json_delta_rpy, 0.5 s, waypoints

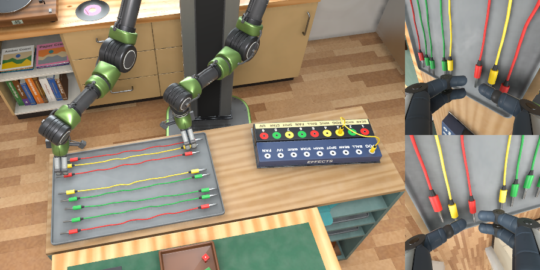R 565 -558 42, 29 -13 -95, 95 15 27, 18, tips 0 -18 129, 12 17 131, -12 17 131. L 493 -102 45, 46 20 -87, -86 -13 -49, 18, tips 0 18 129, 12 -17 131, -12 -17 131. Base. Camera 1332 -92 1269, -59 2 -81, 5 100 0

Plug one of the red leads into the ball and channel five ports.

{"right": {"position": {"x": 8.5, "y": 13.6, "z": -37.7}, "rotation": {"roll": -1.9, "pitch": 12.1, "yaw": -0.3}, "thumb": {"thumb_x": 0.0, "thumb_y": -0.2, "thumb_z": 0.1}, "index": {"index_x": 0.0, "index_y": 0.2, "index_z": 0.5}, "middle": {"middle_x": 0.0, "middle_y": -0.1, "middle_z": 0.1}}, "left": {"position": {"x": 10.9, "y": -13.0, "z": -40.2}, "rotation": {"roll": -4.4, "pitch": 25.6, "yaw": -2.1}, "thumb": {"thumb_x": 0.0, "thumb_y": 0.2, "thumb_z": -0.5}, "index": {"index_x": 0.0, "index_y": 0.3, "index_z": 0.5}, "middle": {"middle_x": 0.0, "middle_y": 0.4, "middle_z": 0.2}}}
